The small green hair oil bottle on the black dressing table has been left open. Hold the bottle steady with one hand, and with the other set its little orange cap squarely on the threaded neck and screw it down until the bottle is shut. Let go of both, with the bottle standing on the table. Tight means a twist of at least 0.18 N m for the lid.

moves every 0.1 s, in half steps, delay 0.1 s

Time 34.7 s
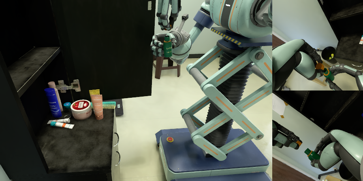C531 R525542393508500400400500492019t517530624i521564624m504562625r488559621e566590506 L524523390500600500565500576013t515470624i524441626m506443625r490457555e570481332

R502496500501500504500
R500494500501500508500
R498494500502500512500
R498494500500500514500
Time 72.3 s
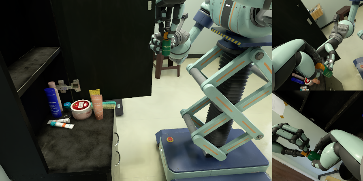C531 R524541391507500400400500493020t515530624i523565625m506565625r490540558e565589505 L524529389495599511531512406013t515468624i523440626m506440625r490457556e597502313

R504498497t500499500i501500500
Ri500501500m501500500
Rt500500499m501501500
Rt500499500i499501500m500502500
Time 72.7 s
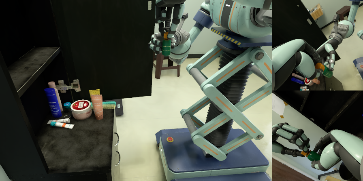C531 R524541391507500400400500493024t515527624i524566625m507566625r490541560e565589505 L524529389495599511531512406013t515468624i523440626m506440625r490457556e597502313

Rt500499500i500502500
Rt500499500m500501499
hold
Rm499500500r500500502
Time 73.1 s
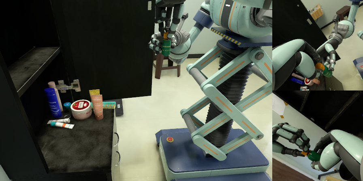C531 R524541391507500400400500493027t515526624i524568625m507568625r490541560e565589505 L524529389495599511531512406013t514468624i523440626m506440625r490457556e597502313

Rt500504500i500496500m499496500r500500506
Ri500495500
Ri500495500m500496500
Rt500507498i500497499m500497499
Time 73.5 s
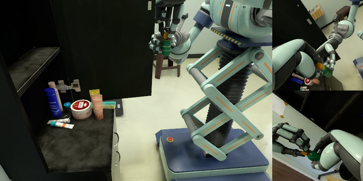C531 R524541391507500400400500493024t515527624i524567626m506566625r490540565e565589505 L524529389495599511531512406013t514468624i523440626m506440625r490457556e597502313

Rt502521493i499491497m500492496r500500497
Rt504533486i498485494m499486493
Rt504534485i497483494m499484493
Ri497482494m499483493r500500497
